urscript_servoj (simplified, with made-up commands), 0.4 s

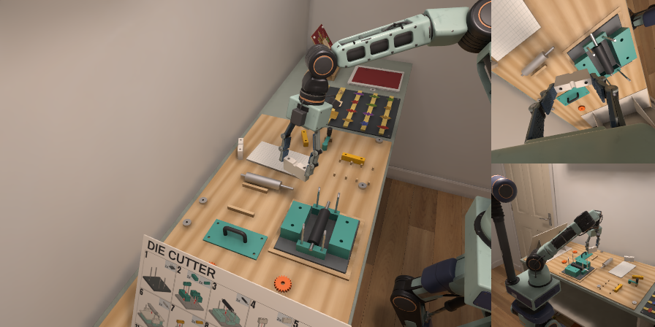R joints 58 51 76 97 -42 65 -44, 547 -25 1028, 8 20 -98, -94 35 -1, 79. Torso joints 376. Base. Camera 338 681 1657, 35 -67 -65, -90 -43 -4
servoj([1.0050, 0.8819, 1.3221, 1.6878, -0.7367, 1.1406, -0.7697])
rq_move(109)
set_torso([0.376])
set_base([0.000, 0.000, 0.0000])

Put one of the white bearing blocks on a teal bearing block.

servoj([1.2211, 0.8952, 1.4832, 1.8994, -0.7178, 1.1636, -1.0187])
rq_move(126)
